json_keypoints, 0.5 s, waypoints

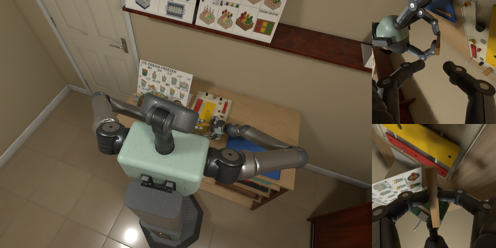R 510 -154 152, 44 56 -70, -81 -9 -58, 10, tips 0 -16 128, 23 91 138, 0 12 131, -23 91 137. L 478 -64 207, 36 -88 -33, 53 48 -70, 27, tips 0 23 145, 23 -103 129, 0 -21 146, -23 -99 132. Base. Camera -242 -132 1327, 52 10 -85, 24 -97 3
{"right": {"points": [457.1, -221.3, 236.3, 522.2, -152.6, 161.0, 497.6, -155.3, 143.5], "thumb": [0.0, -15.8, 128.4], "index": [23.0, 90.8, 137.6], "middle": [0.0, 12.2, 130.6], "ring": [-23.0, 91.4, 137.3]}, "left": {"points": [435.1, 41.4, 246.6, 490.2, -52.5, 191.0, 465.3, -74.7, 223.5], "thumb": [0.0, 23.0, 144.7], "index": [23.0, -102.9, 128.7], "middle": [0.0, -21.2, 146.3], "ring": [-23.0, -99.5, 131.9]}, "base": [0.0, 0.0, 0.000]}

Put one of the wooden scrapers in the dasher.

{"right": {"points": [457.0, -221.3, 236.5, 518.0, -153.0, 158.2, 501.8, -154.8, 146.6], "thumb": [0.0, -14.0, 127.7], "index": [23.0, 90.9, 137.5], "middle": [0.0, 8.8, 128.7], "ring": [-23.0, 91.2, 137.4]}, "left": {"points": [435.5, 34.2, 232.1, 486.8, -63.8, 181.1, 463.9, -82.3, 210.5], "thumb": [0.0, 20.5, 144.7], "index": [23.0, -99.9, 131.2], "middle": [0.0, -17.1, 145.2], "ring": [-23.0, -101.5, 130.4]}}
